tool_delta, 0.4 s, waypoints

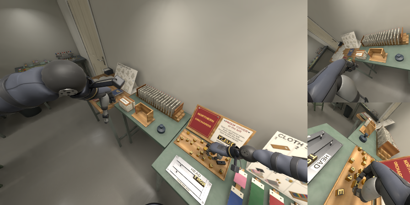R 367 689 280, 0 100 0, -68 0 73, 6, tips 15 31 124, 16 61 125, 7 44 64, -10 41 57, -22 41 52. L -182 297 307, 0 100 0, 10 0 -100, 96, tips 15 12 123, 21 -106 124, 4 -106 125, -13 -107 122, -28 -104 102. Base. Camera 1616, 0 65 76, 100 0 0

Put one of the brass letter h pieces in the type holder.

R517503500501500517494t501513496i502489496m500501499r499501499l500501499 L500500500
